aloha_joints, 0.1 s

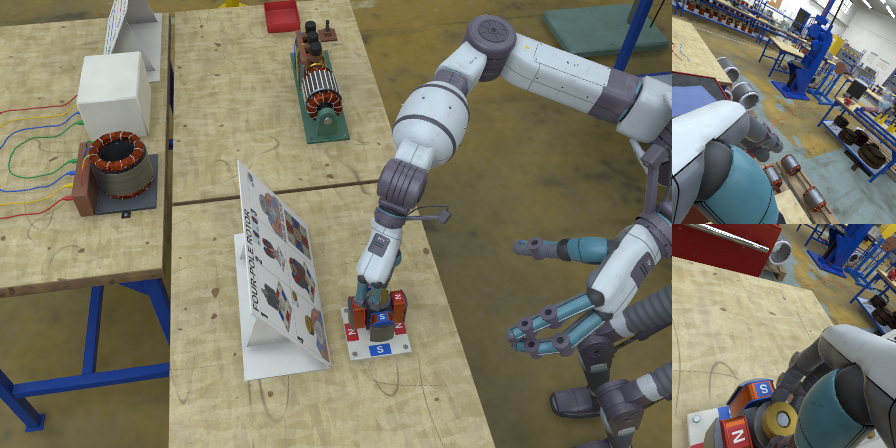R joints 134 32 -103 94 94 -47 11, 800 27 156, -2 -2 -100, 62 79 -2, 30, tips 18 31 153, 34 82 154, 9 81 154. L joints 33 131 28 124 -104 67 -27, 669 323 576, 81 -27 -52, -30 -95 3, 119, tips 21 14 152, 30 -130 154, 6 -130 154. Torso joints 384. Base. Camera 962 770 1267, -6 -65 -76, -100 10 0
[0.578, 2.294, 0.483, 2.167, -1.808, 1.165, -0.463, 1.00, 0.021, 0.014, 0.152, 0.030, -0.130, 0.154, 0.006, -0.130, 0.154, 2.333, 0.558, -1.806, 1.636, 1.643, -0.828, 0.187, 0.26, 0.018, 0.031, 0.153, 0.034, 0.082, 0.154, 0.009, 0.081, 0.154, 0.384, 0.000, 0.000, 0.000]

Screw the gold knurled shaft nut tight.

[0.580, 2.294, 0.482, 2.168, -1.808, 1.166, -0.463, 1.00, 0.021, 0.014, 0.152, 0.030, -0.130, 0.154, 0.006, -0.130, 0.154, 2.388, 0.545, -1.869, 1.723, 1.385, -0.860, 0.693, 0.13, 0.024, 0.048, 0.149, 0.033, 0.075, 0.152, 0.009, 0.073, 0.151, 0.384, 0.000, 0.000, 0.000]
